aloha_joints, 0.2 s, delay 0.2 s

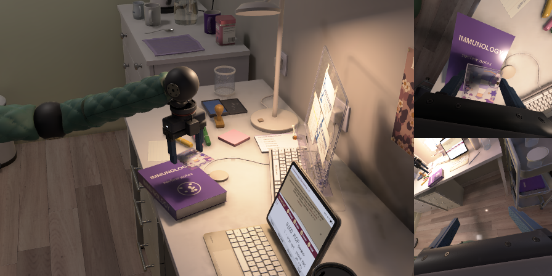R joints 3 58 45 132 -83 96 15, 507 -514 238, 61 45 -65, 39 -89 -25, 110. L joints 73 35 -47 75 62 -116 -23, 946 344 118, 3 4 -100, 77 64 5, 76. Torso joints 421. Camera 1032 -910 860, -2 87 -48, 100 2 0
[1.281, 0.605, -0.828, 1.304, 1.090, -2.016, -0.398, 0.70, 0.055, 1.005, 0.778, 2.296, -1.449, 1.683, 0.262, 1.00, 0.421]

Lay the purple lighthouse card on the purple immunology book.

[1.349, 0.692, -1.094, 1.341, 1.269, -1.959, -0.431, 0.67, 0.055, 1.005, 0.777, 2.295, -1.449, 1.683, 0.261, 1.00, 0.421]
